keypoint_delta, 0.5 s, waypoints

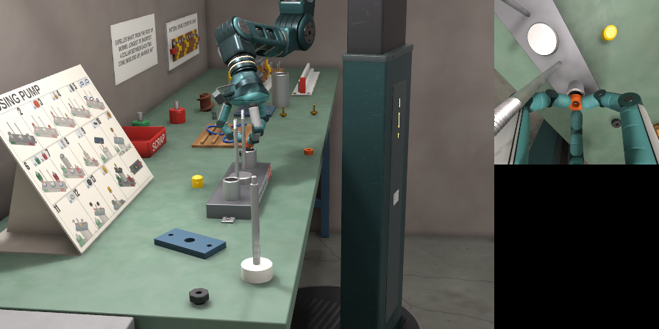R -10 391 1445, 1 100 1, -35 -1 94, 18, tips 0 -18 136, 14 8 136, -14 8 136. Base. Camera 477, -1 29 96, 100 3 0

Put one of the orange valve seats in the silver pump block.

R501514501494500510504501483t500504497i494497496m506497496 B500500500
